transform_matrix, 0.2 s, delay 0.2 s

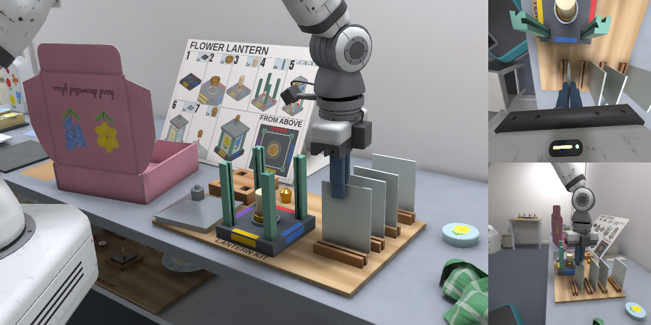R 373 -432 123, 0 0 -100, 92 -40 0, 3. Base. Camera -460 -426 488, 92 16 -35, 15 -99 -6
matrix: 0.400 0.917 0.002 0.373 0.917 -0.400 0.003 -0.432 0.004 0.000 -1.000 0.123; gripper: 0.003
base: 0.000 0.000 0.000

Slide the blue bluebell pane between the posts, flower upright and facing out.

matrix: 0.607 0.795 0.003 0.368 0.795 -0.607 0.001 -0.413 0.003 0.001 -1.000 0.190; gripper: 0.000
